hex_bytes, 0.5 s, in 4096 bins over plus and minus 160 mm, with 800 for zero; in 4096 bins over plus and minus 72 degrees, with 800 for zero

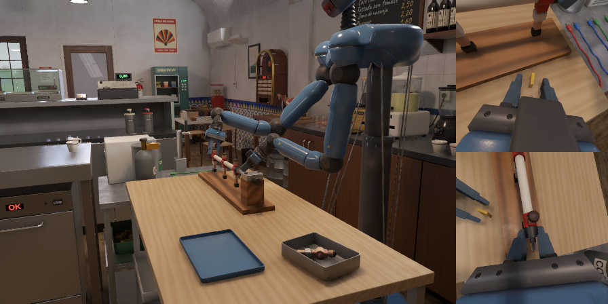R -83 362 1810, -11 82 -56, -88 -34 -32, 25. L 52 445 1763, -72 69 13, 18 0 98, 40. Base. Camera 483, 0 19 98, 100 2 0

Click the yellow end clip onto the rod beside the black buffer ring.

800800800800800800776800800800800800800FED800800800
